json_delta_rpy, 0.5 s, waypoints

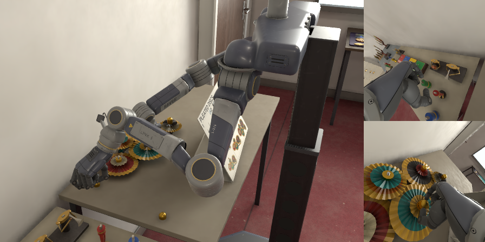R 498 28 867, 0 0 -100, 28 -96 0, 14, tips 16 27 107, 18 66 108, 7 45 63, -10 43 56, -22 42 51. L 443 482 1003, -1 0 -100, -54 -84 1, 19, tips 16 -23 107, 17 -71 108, 6 -43 74, -10 -40 66, -21 -39 59. Base. Camera -148 1166 1735, 34 -79 -50, -92 -40 0

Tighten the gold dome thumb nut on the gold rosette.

{"right": {"position": {"x": 2.3, "y": -3.2, "z": -1.8}, "rotation": {"roll": 0.0, "pitch": -0.1, "yaw": 57.8}, "grip": 0.20, "thumb": {"thumb_x": -0.5, "thumb_y": -3.8, "thumb_z": -0.4}, "index": {"index_x": -0.1, "index_y": 3.6, "index_z": -0.7}, "middle": {"middle_x": 0.0, "middle_y": -0.5, "middle_z": 0.4}, "ring": {"ring_x": -0.1, "ring_y": 0.3, "ring_z": -0.2}, "little": {"little_x": 0.5, "little_y": -0.3, "little_z": 0.6}}, "left": {"position": {"x": 0.4, "y": -1.3, "z": 0.4}, "rotation": {"roll": 0.1, "pitch": 0.0, "yaw": 0.0}, "thumb": {"thumb_x": 0.1, "thumb_y": 0.0, "thumb_z": 0.0}, "index": {"index_x": 0.0, "index_y": -0.7, "index_z": 0.0}, "middle": {"middle_x": 0.0, "middle_y": -0.5, "middle_z": -0.6}, "ring": {"ring_x": 0.0, "ring_y": 0.0, "ring_z": -0.1}, "little": {"little_x": 0.7, "little_y": -0.2, "little_z": -0.9}}, "base": {"forward": 0.0, "left": -0.1, "turn_left": 0.0}}
